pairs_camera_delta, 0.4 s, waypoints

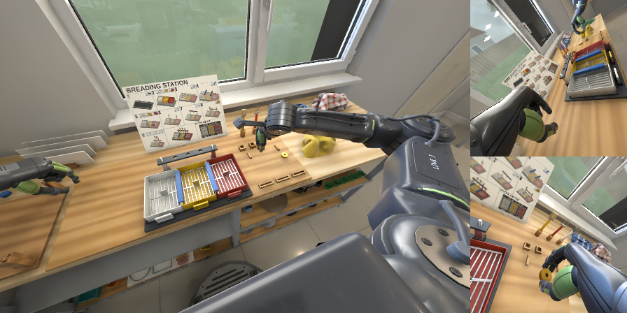R 98 -42 597, 1 66 75, 0 -75 66, 21, tips 15 28 124, 24 63 125, 6 65 125, -10 41 56, -22 42 51. L -476 82 449, 13 49 86, -55 76 -35, 9, tips 15 -30 125, 16 -64 125, 6 -43 74, -10 -40 66, -21 -39 60. Base. Camera 1371, 0 -66 -75

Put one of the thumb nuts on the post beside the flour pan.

R: position x=-110 y=+4 z=-14 rotation rx=-0.2 ry=-9.1 rz=-9.5 grip=-15 thumb thumb_x=+0 thumb_y=+12 thumb_z=-3 index index_x=-1 index_y=-4 index_z=-2 middle middle_x=+0 middle_y=-7 middle_z=-3 ring ring_x=+0 ring_y=+2 ring_z=-1 little little_x=+1 little_y=+0 little_z=+0 | L: position x=+1 y=+0 z=-1 rotation rx=+0.1 ry=+0.7 rz=-0.7 grip=+1 thumb thumb_x=+0 thumb_y=+0 thumb_z=-1 index index_x=+0 index_y=+0 index_z=+0 middle middle_x=+1 middle_y=+0 middle_z=-1 ring ring_x=+0 ring_y=+0 ring_z=-1 little little_x=+0 little_y=+0 little_z=+0 | base forward=+0 left=+0 turn_left=+0.0
